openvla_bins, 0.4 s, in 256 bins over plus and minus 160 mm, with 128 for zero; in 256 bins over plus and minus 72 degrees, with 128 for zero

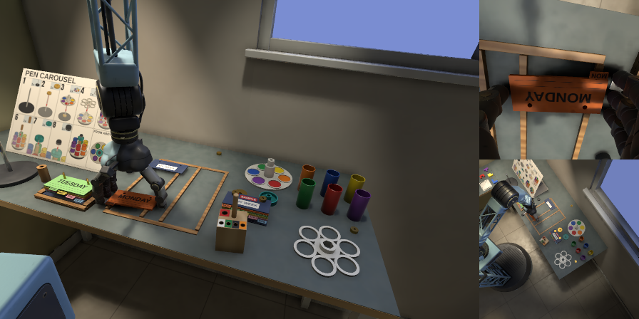R -296 102 684, -10 87 49, -98 -16 8, 137, tips 0 -82 176, 30 79 178, 0 79 178, -30 79 178. Camera 1268, 9 -87 -48

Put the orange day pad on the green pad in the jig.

128 128 128 128 128 128 213 128 133 128 128 124 128 128 124 128 128 124 128
